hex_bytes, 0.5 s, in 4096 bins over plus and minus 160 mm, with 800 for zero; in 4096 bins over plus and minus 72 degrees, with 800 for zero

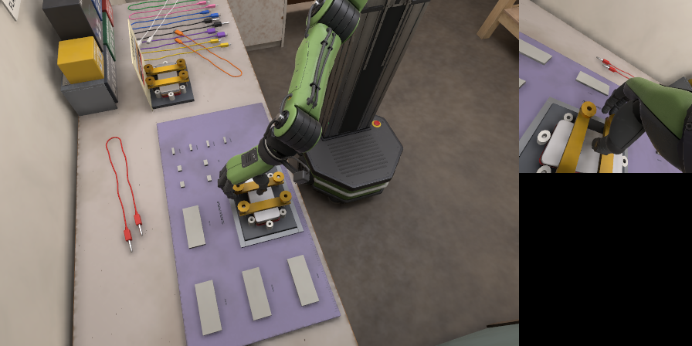R -27 654 335, 1 100 -2, -100 1 -10, 48, tips 15 16 124, 21 77 126, 4 81 126, -12 82 122. Base. Camera 728, 0 86 51, 100 -1 0

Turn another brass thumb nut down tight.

74391C7F07D87DA7F98618008008008087F07F680A7F17FD7FE7F37FF800800800
